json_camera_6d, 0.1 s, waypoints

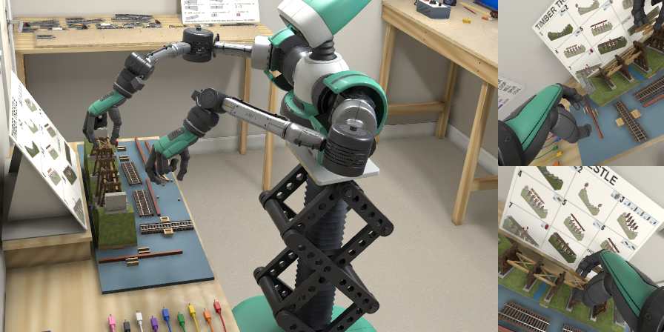R -389 -68 1831, -1 95 32, -96 8 -28, 27, tips 14 26 124, 24 68 125, 7 68 125, -10 41 59, -21 41 54. L -193 25 1634, -6 89 46, 96 -8 28, 38, tips 15 -20 124, 24 -73 125, 6 -73 125, -10 -40 66, -21 -39 59. Base. Camera 981, 6 -89 -46
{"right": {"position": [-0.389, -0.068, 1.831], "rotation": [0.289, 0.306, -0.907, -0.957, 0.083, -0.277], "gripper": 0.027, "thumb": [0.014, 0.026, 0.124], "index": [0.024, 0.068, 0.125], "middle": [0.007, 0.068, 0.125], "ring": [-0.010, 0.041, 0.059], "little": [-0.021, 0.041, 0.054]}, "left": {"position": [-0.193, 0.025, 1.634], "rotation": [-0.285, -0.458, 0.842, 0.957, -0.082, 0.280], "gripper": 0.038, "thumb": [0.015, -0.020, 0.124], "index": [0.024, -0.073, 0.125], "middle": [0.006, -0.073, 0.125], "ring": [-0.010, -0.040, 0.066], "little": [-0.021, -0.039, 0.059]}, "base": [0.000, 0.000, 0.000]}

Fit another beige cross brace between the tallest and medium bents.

{"right": {"position": [-0.389, -0.060, 1.835], "rotation": [0.286, 0.303, -0.909, -0.958, 0.079, -0.275], "gripper": 0.013, "thumb": [0.014, 0.031, 0.123], "index": [0.023, 0.066, 0.125], "middle": [0.006, 0.066, 0.124], "ring": [-0.010, 0.041, 0.060], "little": [-0.020, 0.040, 0.055]}, "left": {"position": [-0.193, 0.024, 1.635], "rotation": [-0.285, -0.453, 0.845, 0.957, -0.081, 0.279], "gripper": 0.038, "thumb": [0.015, -0.021, 0.124], "index": [0.024, -0.074, 0.125], "middle": [0.006, -0.073, 0.125], "ring": [-0.010, -0.040, 0.066], "little": [-0.021, -0.039, 0.060]}, "base": [0.000, 0.001, 0.001]}
